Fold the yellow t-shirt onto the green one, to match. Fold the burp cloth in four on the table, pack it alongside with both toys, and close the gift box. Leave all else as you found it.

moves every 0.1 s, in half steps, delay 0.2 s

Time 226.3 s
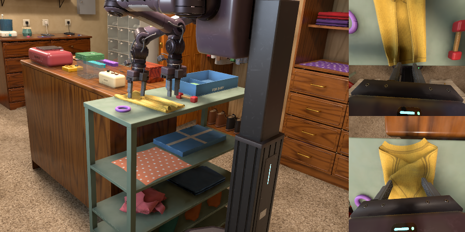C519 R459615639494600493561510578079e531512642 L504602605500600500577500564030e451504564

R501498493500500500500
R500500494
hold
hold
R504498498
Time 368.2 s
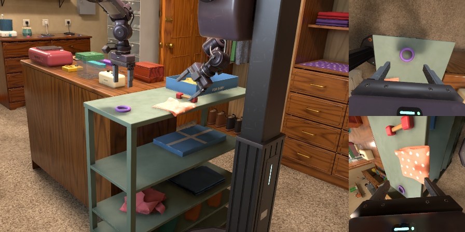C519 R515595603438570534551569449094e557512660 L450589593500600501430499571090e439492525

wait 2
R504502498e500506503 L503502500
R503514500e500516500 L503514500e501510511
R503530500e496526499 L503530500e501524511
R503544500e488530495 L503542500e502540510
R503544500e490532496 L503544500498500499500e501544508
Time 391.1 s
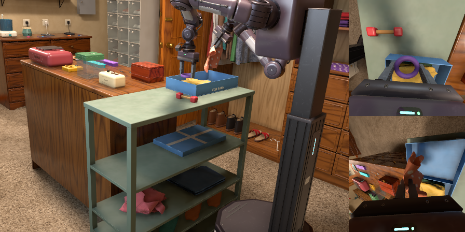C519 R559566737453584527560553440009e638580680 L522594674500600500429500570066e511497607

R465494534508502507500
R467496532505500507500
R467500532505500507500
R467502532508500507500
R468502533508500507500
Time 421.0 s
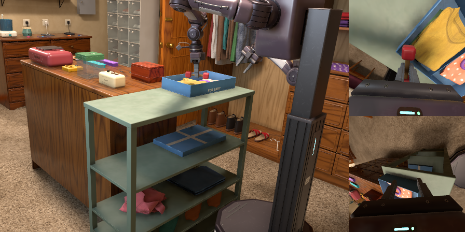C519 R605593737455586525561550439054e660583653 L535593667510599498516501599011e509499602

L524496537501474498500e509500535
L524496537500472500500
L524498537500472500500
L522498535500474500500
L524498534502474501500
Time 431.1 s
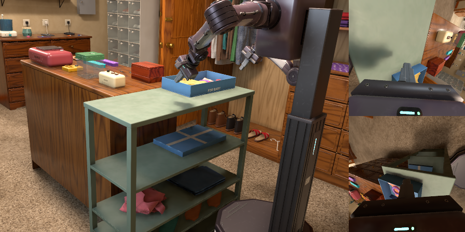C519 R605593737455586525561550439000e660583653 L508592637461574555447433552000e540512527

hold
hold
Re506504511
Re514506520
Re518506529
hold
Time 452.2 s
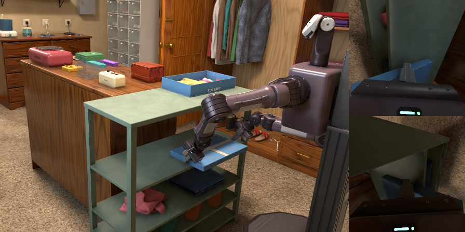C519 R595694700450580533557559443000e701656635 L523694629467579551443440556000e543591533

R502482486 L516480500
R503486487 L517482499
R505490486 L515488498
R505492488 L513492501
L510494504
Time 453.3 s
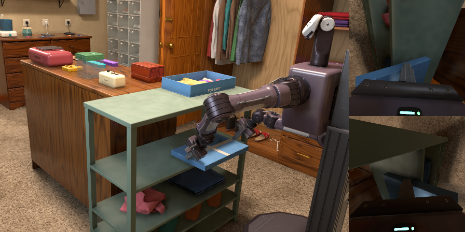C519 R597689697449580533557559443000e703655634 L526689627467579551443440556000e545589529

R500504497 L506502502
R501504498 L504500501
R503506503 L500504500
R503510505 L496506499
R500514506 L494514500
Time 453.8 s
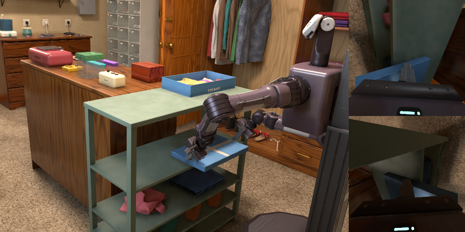C519 R597690697449579533557560444000e703655634 L526690627467579551443440556000e544590529

R500522506 L494522500
R500528506 L498518506
R500536503 L500514503
L502506504
R499536502 L502502504
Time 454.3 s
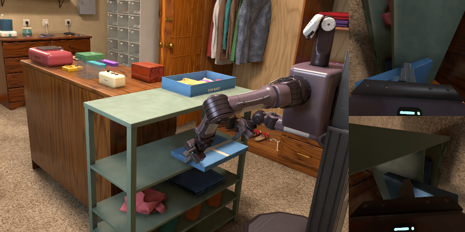C519 R597691698447578533556561444000e703655633 L525694627468579552443440556000e544591531

hold
hold
L503500505
R494536498 L506500508
R491536495 L509500511
R491536492 L511498512
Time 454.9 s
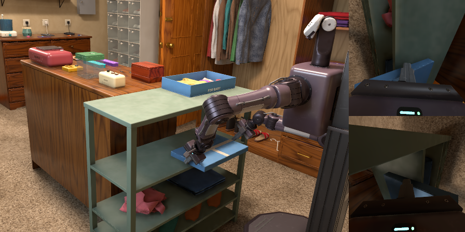C519 R597691698446578533555562444000e703655633 L525695627467579552443440556000e544592532

R489536491 L512498513
hold
hold
L512498516
hold
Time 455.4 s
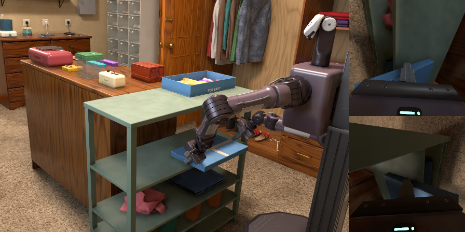C519 R597691698447578534555562444000e703655634 L525695627466579550443440556000e543592532

hold
R488536489 L514498515
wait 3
R488534489
L514496515
R489532491 L514494515
R488528489 L514492515
R488526489 L514490515
R488522489 L514488515
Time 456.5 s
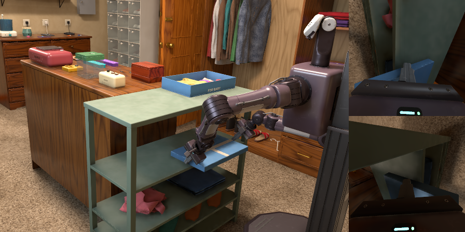C519 R597691698448578535555562444000e703655635 L525695627466579550443440556000e543592532

R488518489 L514488515
R488512489 L514486515
R489508488 L515484516
R491502486 L517484514
R493498486 L519484511
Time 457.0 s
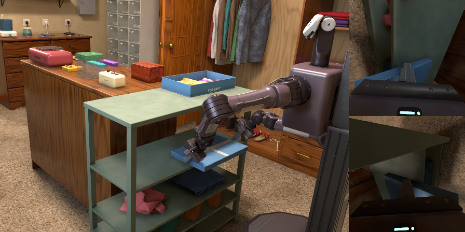C519 R596691698449579534556560443000e703655636 L525693627466580550443440556000e544591531

R492494485 L519484511
R492492485 L518486510
R493492486 L518490510
L516492512
hold
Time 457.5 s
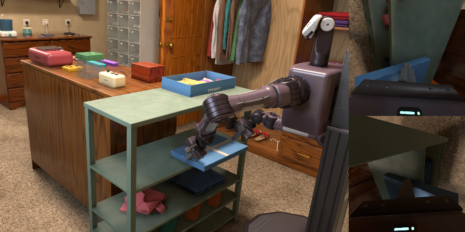C519 R596690698450580534557560443000e703655636 L525690627466580550443440556000e544590529

R492498488
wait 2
R492500488 L515498513
R492504488 L515500513
R492504488 L516500512
R492504488 L515500510
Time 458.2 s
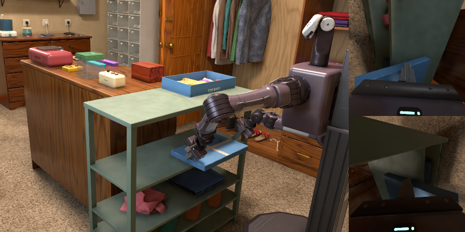C519 R597690697450580534557560443000e704655637 L525690627466580550443440557000e544590529

R494502489 L513500509
R497502492 L512500508
R498502496 L509500505
R503502500 L504500501
R507502504 L500500497
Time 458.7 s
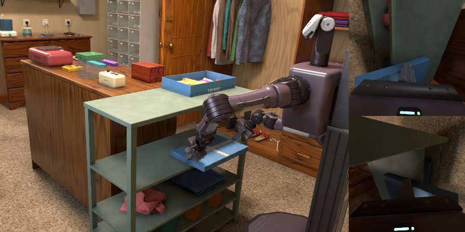C519 R597691697450580534557560443000e704655636 L526690627466579550443440556000e544590529

R510502506 L497500492
L497500492
hold
hold
hold
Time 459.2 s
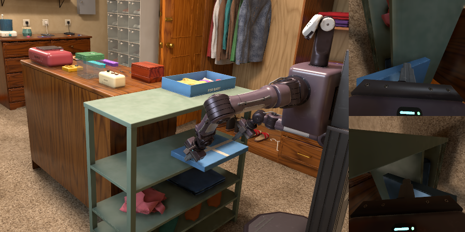C519 R598691698449580532557560443000e703655634 L525691626468579552443440556000e545590528

hold
hold
L500498500
hold
L500498500
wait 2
R499500507501502498500 L496500502496498502500
R498502514501506496500 L490504502495496503500
R498508511504508493500 L493508502493494505500
R500514503507508492500 L500514500492494506500
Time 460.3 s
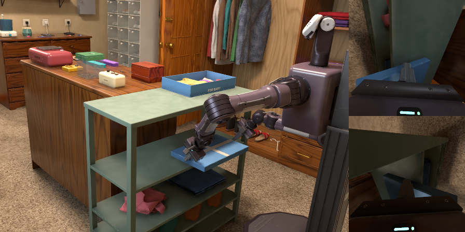C519 R598691699449580533557559443000e703655635 L524691626467580551443441557000e545590528

R502514501508508494500 L503514500492492509500
R503512500508506494500 L503512500492492509500
R501510498505506494500 L503508500493494508500
R500506497504504495500 L503504503496496505500
R498502496503502497500 L506502502
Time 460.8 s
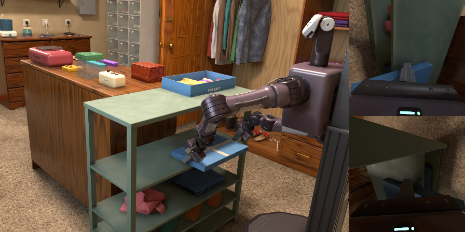C519 R597694700457581541557559443000e705654647 L523694627459581543443441557000e543592534

R500500497 L506500502
hold
hold
L502498501
hold
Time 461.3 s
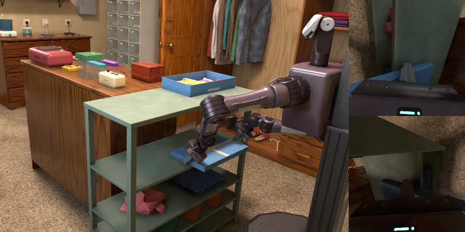C519 R597695700460581543557559443000e705654651 L524695627457581541443441557000e542593536

hold
hold
R497498497 L503500503
R495498493 L506500505
R492498491 L511498509
R491498489 L515496510500500500500
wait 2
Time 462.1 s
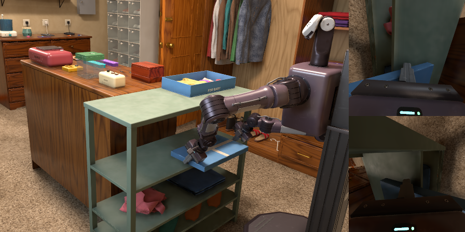C519 R596695699461581543557558442000e704654652 L524696628456581540443441557000e542594537

hold
R494498489 L514498512
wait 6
R494498489 L515496510
hold
R494496489 L514494512
R494494489 L514492512
R494492489 L514490512
R494490489 L515490510
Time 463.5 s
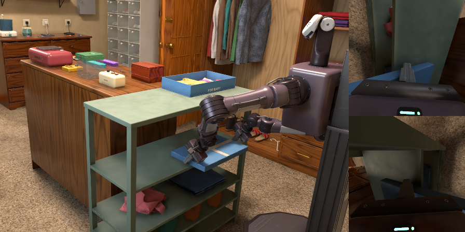C519 R596695699461581544557558443000e704654653 L524696628456581539443441557000e542594537

R494490489 L514488512
R494490489 L514488512
R492490491 L514490512
R492492491 L514492512
L514492512
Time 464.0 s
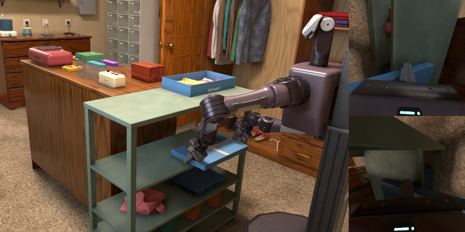C519 R596694699461581544557558443000e704654653 L524694628456581539443441558000e542593537

hold
hold
hold
R496494489 L518494510
R499492486 L520494507
R501492480 L523492504
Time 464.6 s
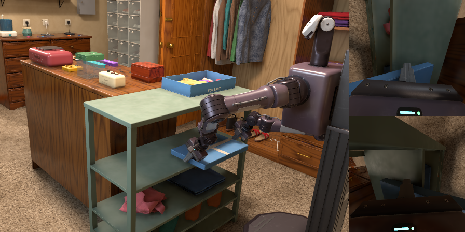C519 R596693699461581544557558443000e703654653 L524693628456581539443441558000e542593536

R504492477 L526490501
R507492477 L527488500
R508490475 L530488497
R508488473 L531488495
R511488472 L532488494
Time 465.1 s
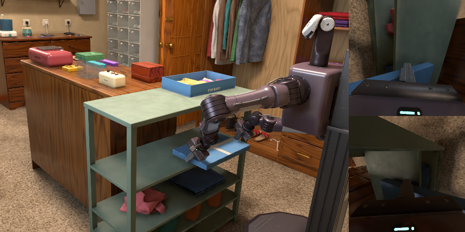C519 R598692697461581544557558443000e706653654 L526692626456581539443441558000e543592534

R512486471 L532486494
R513486469 L535486491
R516486469 L536486489
R516486469 L536484489
R518490468 L536486489
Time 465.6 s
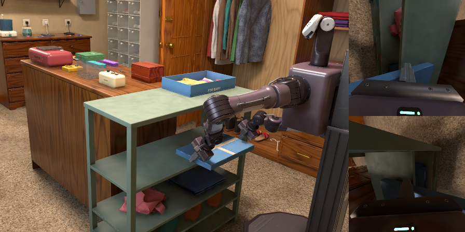C519 R603689692461581544557558443000e711651657 L531689621456581539443441557000e545591528

R518494468 L537492488
R518496468 L539496486
R519496466 L539496486
R519496466 L539496486
R520498467 L540498487
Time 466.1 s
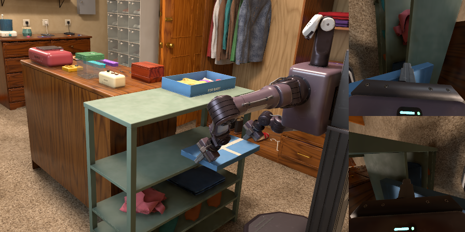C519 R609688686461581544558558443000e717647663 L537688615456581539443441557000e548590522

R522498469 L542498489
R521496470 L542496489
R519496472 L539496489
R522498472 L539496489
R521498473 L539496489
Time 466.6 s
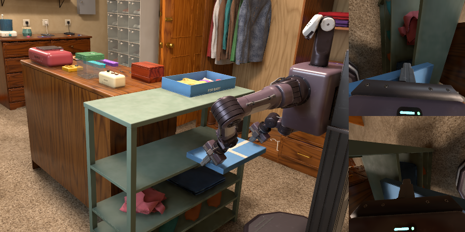C519 R616688679461581544558558443000e721643670 L544688608455580539444441558000e551589517

R518496473 L538496490
R518496473 L538498490
R517498475 L536496492
R515498476 L535496493
R511496478 L531496495
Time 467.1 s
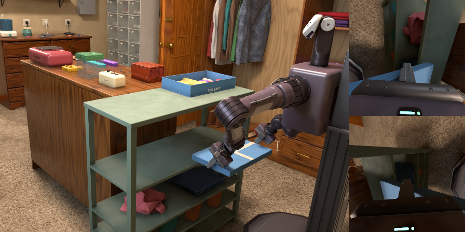C519 R623687674461581543558558443000e721640675 L551688603456581539444441557000e553589513

R510498479 L530496497
R509498481 L528496498
R510498482 L527496500
R506498484 L524496500
R502498486 L521496503
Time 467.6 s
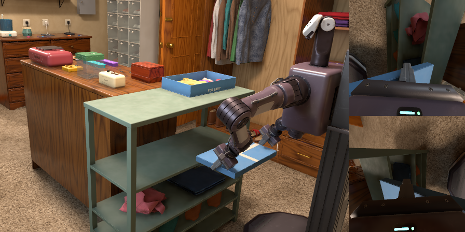C519 R627688670461581544558558443000e721640675 L556688599456581539444441558000e555589511

hold
hold
hold
R495496493 L512494511
R495490493e495498496 L512488511e495498506
R495484493e495492496 L512482511e495490506
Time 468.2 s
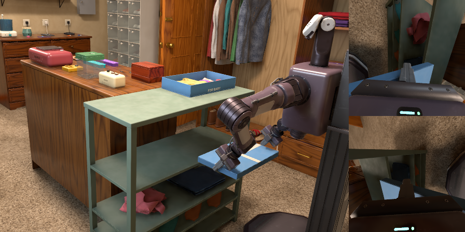C519 R629688669461581544558558443000e721640675 L557688598456581539444441558000e555589511

R495478490e495484496 L513476509e495484506
R495472490e495478496 L513470509e496478505
R494464492e495472496 L513464509e495472506
R494458492e494468495 L512458511e495466506
R494454492e494466495 L512452511e497460503
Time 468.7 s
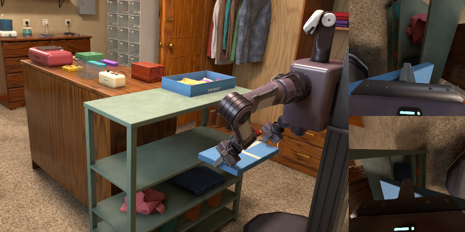C519 R629682669461581544558558443000e721636675 L557682598456581539444441558000e555584511

R495448490e490468494 L512446511e500458500
R495446490e493472483 L513444509e501458498
R494450492e498468485 L513448509e499458502
R497456492e493462499 L513454509e495462506
R495456493e495464496 L512454511e495462506
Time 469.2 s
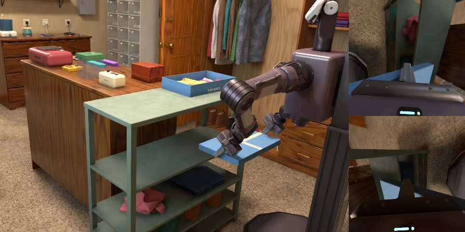C519 R629669669461581544558558443000e721625674 L557669598456581539444441558000e556572510

R495456493e498466490 L512454511e496462505
R497456492e497464492 L513454509e496462505
R497456492e495464496 L513454509e496462505
R495458493e493462502 L513456509e495464506
R495460493e490462505 L513458509e493466508
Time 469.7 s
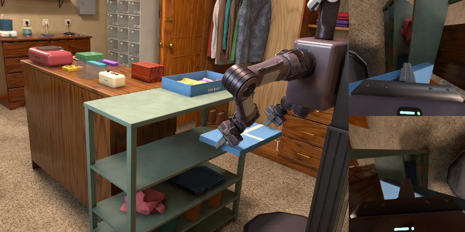C519 R629657669461581544558558443000e721614673 L557658598456581539443441558000e556561510

R495458493e495466493 L512456511e495464506
R497458492e497464495 L512454511e495464506
R498456490e498464493 L513452509e496462505
R497456492e495464496 L513454509e495464506
R495458493e492462501 L513456509e495464506
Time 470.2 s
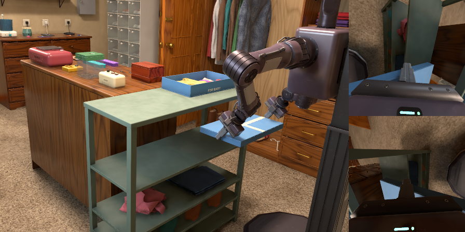C519 R629646669461581544558558443000e721602673 L557646598456581539443441558000e556549510

R495456493e495466493 L513454509e496464505
R497456492e497464495 L512454511e496462505
R497458492e492460503 L513456509e493464508
R495456493e495464496 L515454510e495464506
R495458493e495464496 L513456509e495464506
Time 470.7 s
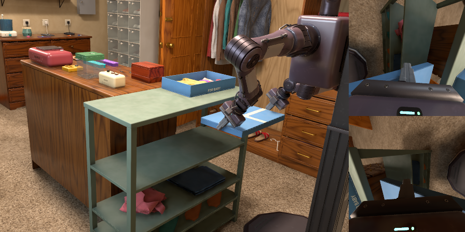C519 R629635669461581544558558443000e721591673 L557635598456581539443441558000e556538510

R497456492e497466492 L513454509e496462505
R497458492e494464498 L512454511e495464506
R497456492e495464496 L513454509e496464505
R495456493e497464492 L515454510e496464505
R497456492e495462496 L513454509e495462506
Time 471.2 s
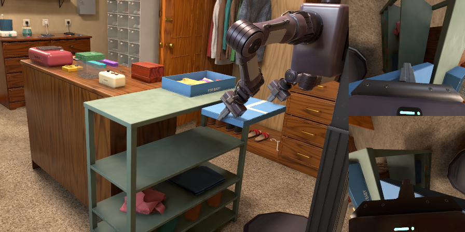C519 R629623669461581544558558443000e721579673 L557623598456581539443441558000e556526510

R497456492e493460502 L513454509e493462508
R497454492e494462498 L512452511e495462506
R497454492e497462495 L515452510e496462505
R497456492e493460499 L513454509e495462506
R497456492e494462498 L515452510e495462506
